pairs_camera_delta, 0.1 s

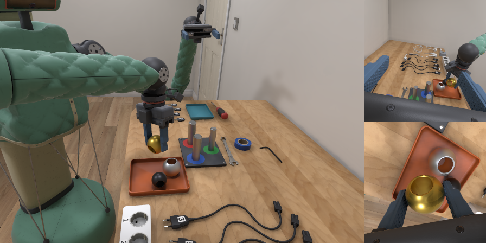R -78 68 693, 1 95 32, 76 20 -62, 55. L 77 -326 884, 15 53 -84, -99 8 -12, 110. Camera 481, 5 -88 -46

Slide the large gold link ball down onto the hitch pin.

R: position x=+21 y=-16 z=+1 rotation rx=+3.5 ry=+14.2 rz=-6.2 grip=-10 | L: position x=+0 y=+0 z=+0 rotation rx=+0.0 ry=+0.0 rz=-0.1
